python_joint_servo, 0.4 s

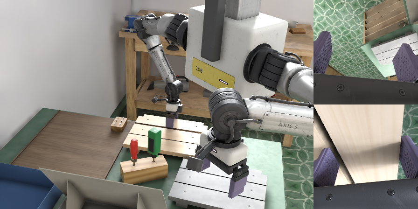R joints -50 74 -55 112 -43 -33 166, -76 -406 52, 13 11 -99, -76 -63 -17, 93. L joints 108 71 -96 107 99 -98 37, 461 410 521, 0 0 -100, 0 -100 0, 94. Torso joints 541. Base. Camera 979 856 1088, -53 -69 -50, -80 60 2
right.servo_j([-0.871, 1.286, -0.956, 1.961, -0.751, -0.574, 2.905])
right.gripper.move(0.093)
left.servo_j([1.886, 1.238, -1.683, 1.876, 1.725, -1.717, 0.644])
left.gripper.move(0.094)
torso.move(0.541)
base.move(0.000, 0.000, 0.000)

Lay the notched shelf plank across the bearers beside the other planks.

right.servo_j([-0.852, 1.282, -0.960, 1.974, -0.714, -0.582, 2.869])
